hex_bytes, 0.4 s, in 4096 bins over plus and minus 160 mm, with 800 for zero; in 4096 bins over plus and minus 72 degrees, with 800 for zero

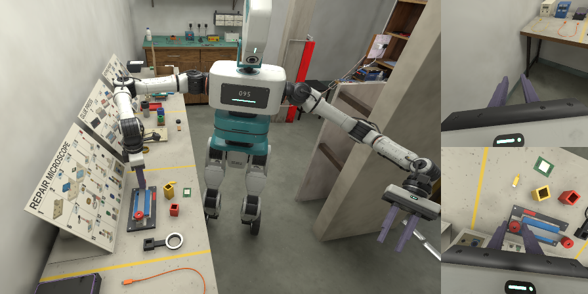R -286 687 653, 0 100 0, 37 0 -93, 41. L 534 608 362, -51 60 -62, -77 0 63, 35. Base. Camera 1596, 3 60 80, 100 -5 0

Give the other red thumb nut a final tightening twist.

7F8807807800800800FCF800800800800800800BAC800800800
